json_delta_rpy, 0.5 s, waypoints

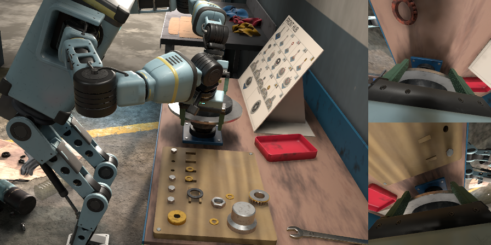R 450 -334 86, 5 34 -94, -99 15 1, 101. L 485 -94 84, -6 -34 -94, 99 -14 -1, 101. Base. Camera 346 -1474 654, 4 89 -45, 100 -1 7

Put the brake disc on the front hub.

{"right": {"position": {"x": -0.8, "y": 8.6, "z": -8.7}, "rotation": {"roll": 1.7, "pitch": -0.4, "yaw": 0.2}, "grip": 0.91}, "left": {"position": {"x": -3.2, "y": -7.7, "z": -6.9}, "rotation": {"roll": -2.0, "pitch": -0.4, "yaw": -0.1}}, "base": {"forward": 0.0, "left": -0.1, "turn_left": 0.0}}
